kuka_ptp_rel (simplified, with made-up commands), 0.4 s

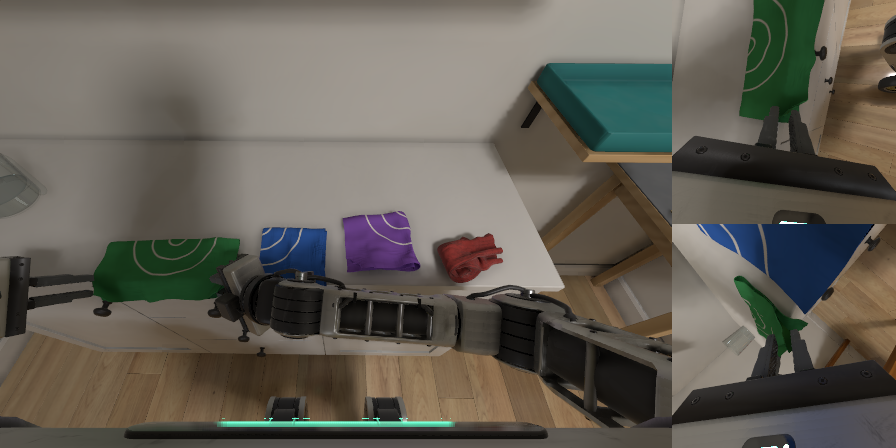R joints 31 7 -84 103 4 -48 147, 308 201 830, 38 73 -56, -59 -28 -76, 20. L joints 42 102 -92 103 163 -26 -163, 307 444 829, 48 -43 -76, -84 2 -54, 16. Torso joints 424. Base. Head 0 54. Camera 113 0 1287, 58 0 -81, 0 -100 0

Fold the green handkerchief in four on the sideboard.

R: PTP_REL {A1 -0.58, A2 2.66, A3 -0.05, A4 5.48, A5 -0.50, A6 -2.78, A7 0.29}
R: GRIP(26.9)
L: PTP_REL {A1 7.38, A2 3.68, A3 -5.42, A4 0.72, A5 -3.61, A6 -3.61, A7 2.45}
L: GRIP(26.9)
SET_torso({t1 1.0})
